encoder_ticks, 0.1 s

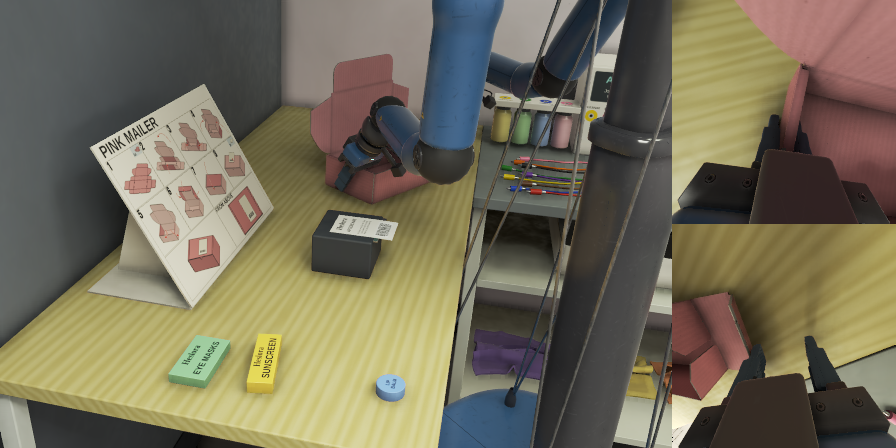R joints 14 25 65 17 -97 -23, 559 -273 41, -5 31 -95, 15 -94 -31, 53. L joints -23 -2 94 -19 -67 39, 513 106 25, 51 11 -85, 22 -98 1, 15. Torso joints 697. Base. Camera -668 978 617, 73 -53 -43, -57 -82 3
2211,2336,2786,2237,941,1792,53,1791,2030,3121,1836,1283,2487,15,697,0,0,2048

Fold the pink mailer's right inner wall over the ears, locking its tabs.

2193,2320,2863,2267,881,1832,70,1786,2029,3117,1823,1289,2498,8,696,0,0,2048
